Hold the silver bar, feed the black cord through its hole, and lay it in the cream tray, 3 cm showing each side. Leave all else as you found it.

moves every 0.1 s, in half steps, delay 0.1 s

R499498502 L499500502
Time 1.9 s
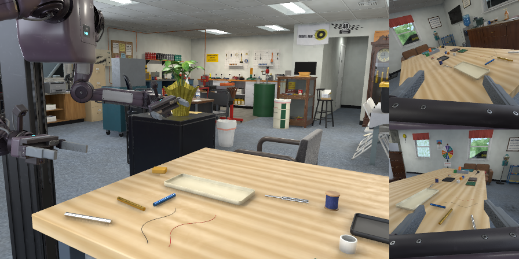C510 R424549440596507473474489404110e341476435 L480537546546507411416537460110e377523598

R499500497501500503500
R499504491504500508500
R501508484507502515500e536476457 L497498501
R502510475509502522460e568468432
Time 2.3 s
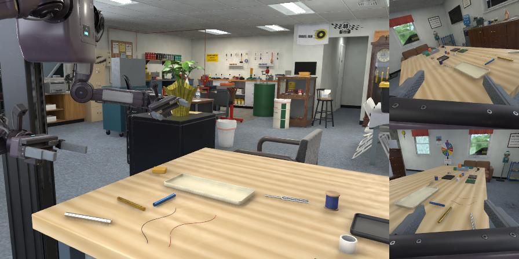C510 R424550438596512473474490404110e342475434 L481537547546507411416537460110e377523598

R502514469512502527460e587458424
R503516465512504532460e600454431 L499500502
R503516465512504532500e607450440
R501516466514504532500e612448452
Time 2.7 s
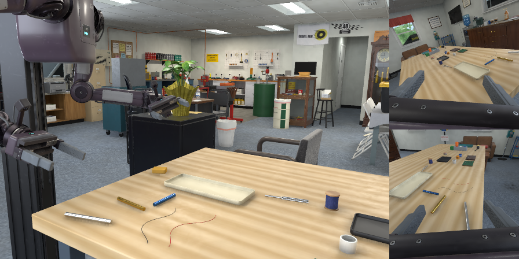C510 R425553431590535473474493404102e360466419 L480536546546507411416537460110e377523598

R498516468514504532465
R498514468512504532500
R501512466512504532500
R499514466514504532500e615442504
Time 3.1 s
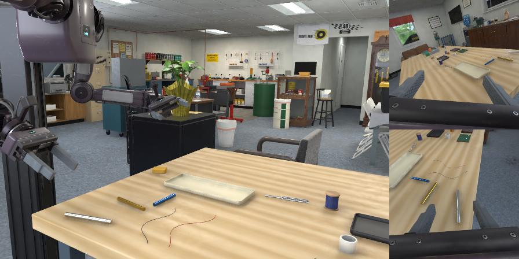C510 R425557423578558476473497404070e386455411 L480537547546507411416537460110e377523598

R498512468513502530500e593442513
R497510472512502527500e573444517
R498506476509504522500e555454517
R497504484505502516500e533466514
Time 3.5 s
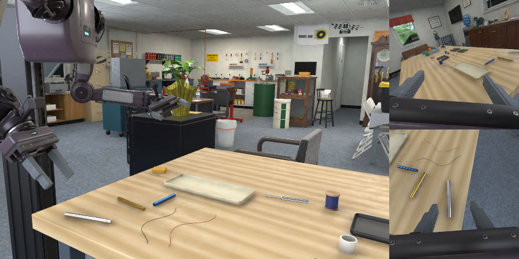C510 R425560415563576481472500404060e407442413 L481537547546507411416537460110e377523598

R496502492503500510500
R497500497
R497498501499500502500
hold
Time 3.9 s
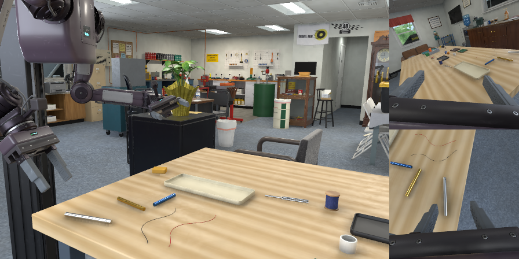C510 R425561413558580483471500404060e412437415 L480537547546507411416537460110e377523598

R499498502500500500468
R502506505
R509518510e472508490
R516534514e448516484
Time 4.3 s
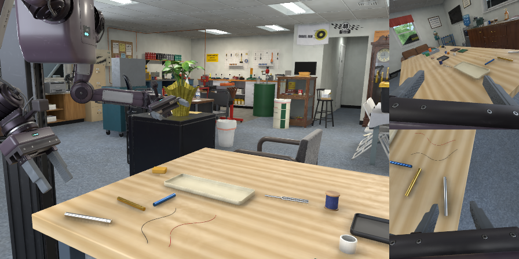C510 R425562414557580483471500404050e412437415 L481537547546507411416537460110e377523598

R523548520500502500500e438530483
R522556522
R521556520
R513548513
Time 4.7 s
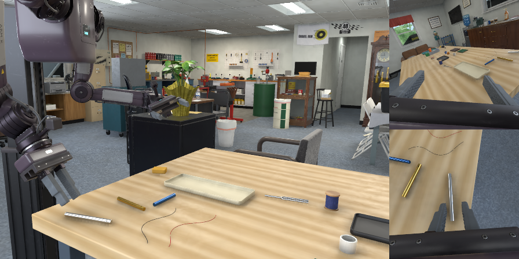C510 R431573418557580482470500405028e400444411 L480537547546507411416537460110e377523598

R504534508
R499522504
R497516501
R497510501
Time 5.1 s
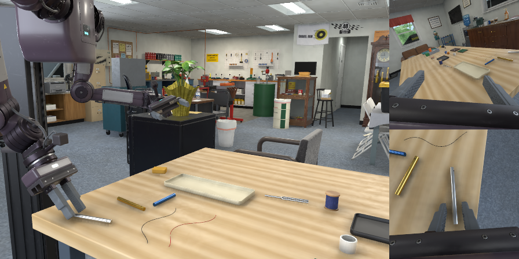C510 R432581419557580482470500405028e392452410 L480537547546507411416537460110e377523598

hold
R499502502500500500472
hold
hold
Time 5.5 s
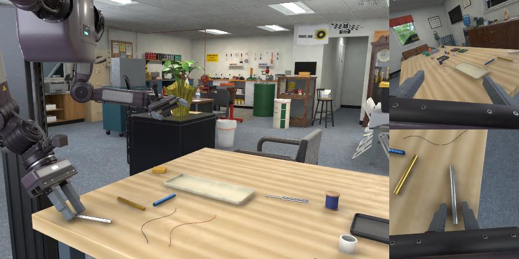C510 R432581419557580482470500405028e391453410 L480537547546507411416537460110e377523598

hold
hold
hold
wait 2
R501484504 L499498502506500487460e496500518
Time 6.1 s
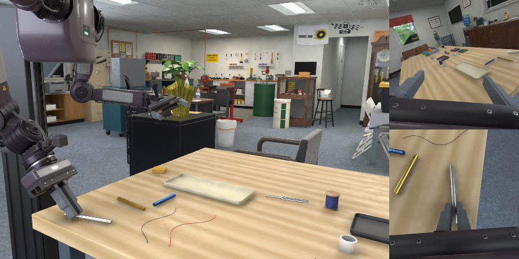C510 R432581419557580482470500405009e391453410 L480537547546507411416537460110e377523598

R504464508 L499498502514502473460e495500534
R510440514 L497500503521504458460
R517426525 L497498503527504446500
R533440545 L499498504530504436500
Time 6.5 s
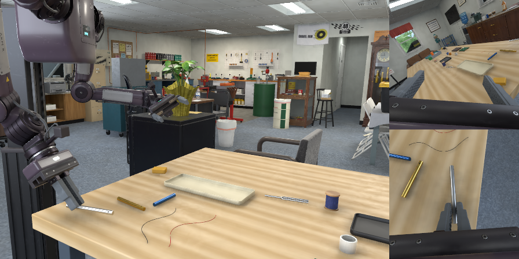C510 R433574420557580482470500405009e398446411 L481537546546507411425556466110e376523603

R551466566 L497498501534506431464
R560484578 L497500501537506428500
R561494580 L497498501537506428500
R561498580 L496498501535506428500
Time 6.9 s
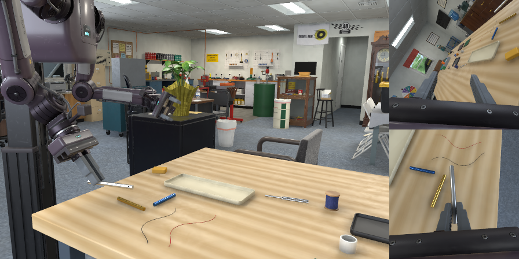C510 R444566433557580482470500405009e402441412 L481537547546507411464592488060e375522608

R563498581 L497498503535506428500
R562496583 L499500504537506428500
R561496580 L499500502537506428500
R561498580 L497500501535506428500
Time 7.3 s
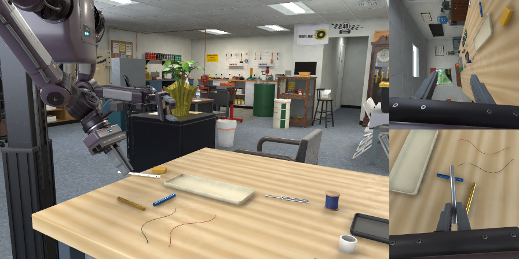C510 R458566451557580482470500405009e391457411 L481537547545507411518597517060e376521615

R563498581 L497498501535506428500
R563498581 L497498503538504426500
R562498583 L499498504536504426500
R561498582 L497500501535506428500
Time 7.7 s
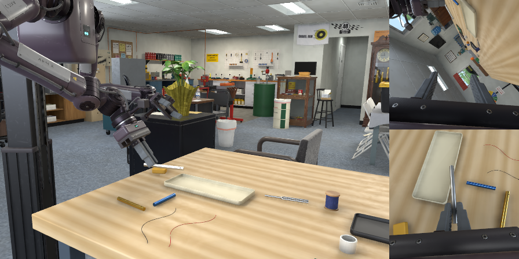C510 R472566468557580482470500405009e384484419 L480536547546507411566565539060e376519622

R561496582 L497500501537506430500
R561498582 L497498501537506428500
R561502580 L497498501535506428500
R556518572 L497498501535506428500
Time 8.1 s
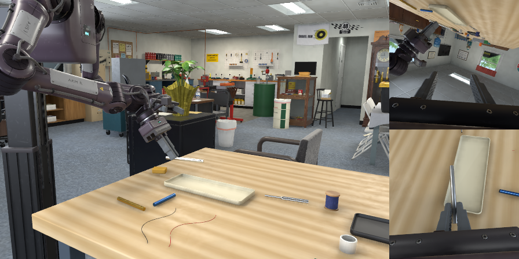C510 R486566487557580482470500405009e395501432 L481537547546507411588508546060e377516628

R548538563500500500500e554538563 L497500501537506428500
R530552542 L497500501537506428500e508490520
R514556522 L497498501535506428500
R504544508 L496498499535504428500
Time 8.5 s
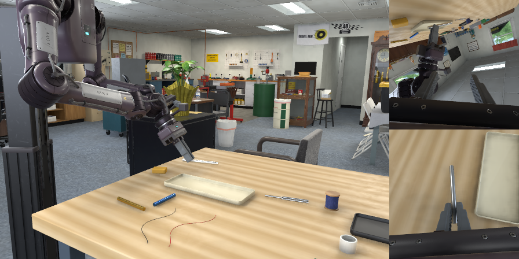C510 R497573500557580481470499405009e407509445 L481537547545507411578448536060e379514634

R499526502 L497498497537504428500
R499516502 L496498499534506433500
R499512502 L497498501529506440500
L499500502522502455500
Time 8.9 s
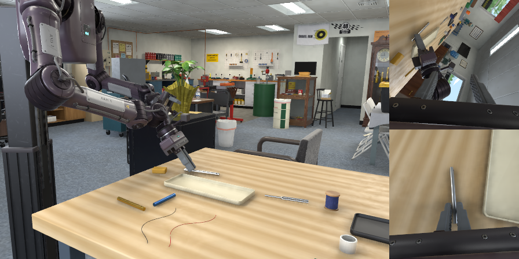C510 R498581502557580482470500405009e409511448 L480537547545507411539409513060e382511639

R498502499500500500513 L498500499517502468500
L498498499510502482500
L498498499
hold
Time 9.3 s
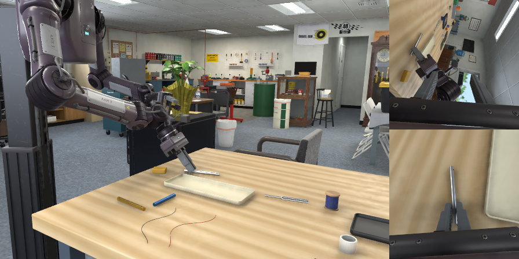C510 R498581502557580482470500405009e409511448 L480537547546507411514401499060e383509642

L498500499
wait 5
R496500499 L496498499
hold
hold
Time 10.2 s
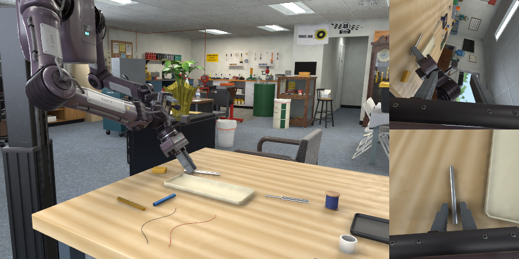C510 R498581502557580482470500405022e409511448 L480537547546507411514401499060e383509642

hold
R496480499 L498502493505500498500
R495458496 L499506485512502496500
R497436484499494502500 L501512473522504493500
R492430468499488504500 L503516465529504491500
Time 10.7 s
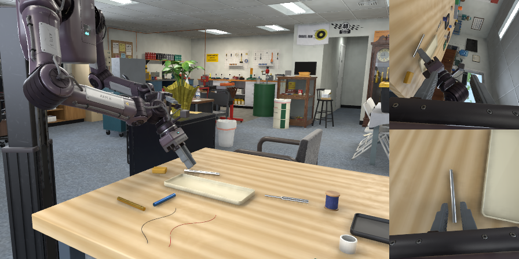C510 R498576501557580482471500404022e408510446 L481538545545512411512401493060e384509642

R487452439498478506500e422496473 L503518461531504490500
R481478413499468508500 L501520460533504490500
R477490401499464508500 L502520458536504489500
R477490401497464508494 L504520459536506489500
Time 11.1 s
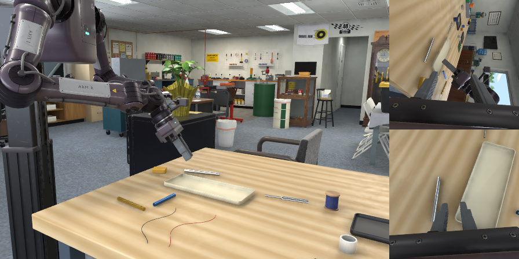C510 R495567486555583492490498401022e393508440 L482542536544530415504405469060e390511640

R479492402497464509500 L505522461534506488500
R479492402499464510500 L506522464533504490500
R476492403499464510500 L506520464535504491500
R474492404499464510500e499446453 L504518463536504489500
